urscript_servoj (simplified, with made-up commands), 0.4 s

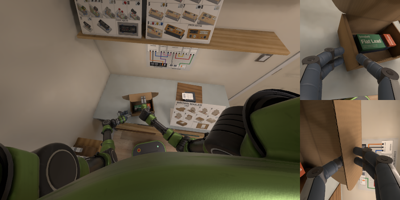R joints -37 -7 89 -29 -55 51, 546 -31 209, 98 -4 -21, 21 -1 98, 6, tips 0 -9 143, 12 14 148, -12 14 148. L joints 16 -3 60 78 -81 5, 481 135 86, 68 -46 -57, -37 -89 28, 23, tips 0 21 145, 12 -19 147, -12 -20 147. Torso joints 824. Base. Camera 93 -12 1030, 46 -8 -88, -18 -98 0
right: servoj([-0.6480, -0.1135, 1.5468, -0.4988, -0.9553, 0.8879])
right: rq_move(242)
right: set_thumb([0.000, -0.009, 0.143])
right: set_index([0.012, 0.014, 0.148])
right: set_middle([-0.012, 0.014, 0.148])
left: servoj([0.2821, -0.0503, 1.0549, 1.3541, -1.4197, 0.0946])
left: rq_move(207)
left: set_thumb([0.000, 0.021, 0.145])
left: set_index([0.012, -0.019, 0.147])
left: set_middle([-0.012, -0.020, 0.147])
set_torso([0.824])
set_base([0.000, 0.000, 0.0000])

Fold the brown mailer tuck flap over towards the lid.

right: servoj([-0.6287, -0.0913, 1.5462, -0.3740, -1.0608, 0.8018])
right: rq_move(208)
right: set_thumb([0.000, -0.023, 0.145])
right: set_index([0.012, 0.020, 0.146])
right: set_middle([-0.012, 0.020, 0.146])
left: servoj([0.2792, -0.0484, 1.0461, 1.3462, -1.4106, 0.0925])
left: rq_move(212)
left: set_thumb([0.000, 0.019, 0.145])
left: set_index([0.012, -0.020, 0.147])
set_base([0.000, 0.000, -0.0003])
